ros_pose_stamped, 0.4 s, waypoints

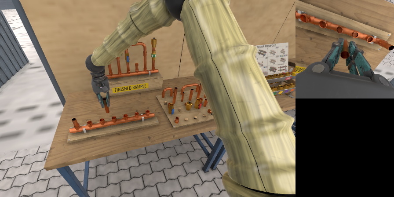R 779 68 169, 0 0 -100, -3 100 0, 18. Base. Head -14 37. Camera 135 -21 649, 78 -19 -60, -24 -97 0
pose: {position: {x: 0.7792, y: 0.0682, z: 0.1689}, orientation: {x: -0.015, y: 1.000, z: -0.002, w: 0.000}}
gripper: {position: 0.0183}
base: {forward: 0.0000, left: 0.0000, turn_left: 0.000}
head: {pan: -0.243, tilt: 0.644}

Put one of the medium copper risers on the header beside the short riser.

pose: {position: {x: 0.7598, y: 0.1572, z: 0.1713}, orientation: {x: -0.015, y: 1.000, z: 0.000, w: 0.000}}
gripper: {position: 0.0004}
head: {pan: -0.242, tilt: 0.645}
